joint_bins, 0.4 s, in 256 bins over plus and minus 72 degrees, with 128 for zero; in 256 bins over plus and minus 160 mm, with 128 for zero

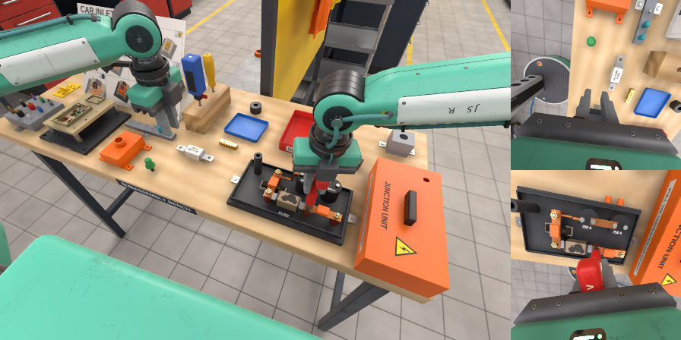R joints 110 17 -109 113 -76 72 -105, 455 6 123, 0 -1 -100, 28 -96 1, 21. L joints 96 70 -87 119 96 -96 -44, 483 354 169, 0 0 -100, 100 -6 0, 18. Torso joints 659. Base. Camera 128 27 545, 60 21 -77, 32 -95 0

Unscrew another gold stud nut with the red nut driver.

125 130 133 128 126 133 73 0 128 128 128 128 128 128 128 43 128 128 128 128
